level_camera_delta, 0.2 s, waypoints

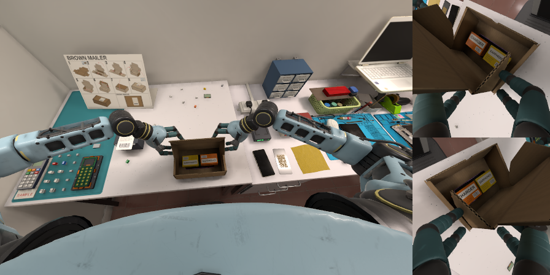R 66 527 285, -56 83 1, -73 -50 46, 56, tips 19 -36 131, 19 36 131, -19 36 131, -19 -35 131. L -133 526 269, 55 83 10, -65 50 -58, 56, tips 19 36 131, 19 -36 131, -19 -36 131, -19 36 132. Base. Camera 1486, 0 87 50, 100 0 0

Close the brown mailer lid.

R497518482513483504512t500494500i500507500m500505500r500495500 L506517483514517498512t500506499i500493499m500496500r500504500 B500500500
